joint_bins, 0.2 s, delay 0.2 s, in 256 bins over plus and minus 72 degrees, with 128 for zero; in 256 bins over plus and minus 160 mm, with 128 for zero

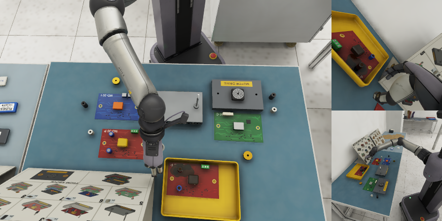R joints 120 62 41 72 -97 -46 47, 583 -463 67, 0 -1 -100, 85 -53 1, 41, tips 12 12 104, 20 66 106, 6 66 105, -9 34 55. Torso joints 622. Base. Camera 711 -471 775, -34 13 -93, 47 88 -5

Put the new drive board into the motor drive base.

139 146 129 134 120 120 117 130 128 128 128 128 128 128 128 128 128 128 128 128 128 128 128 128
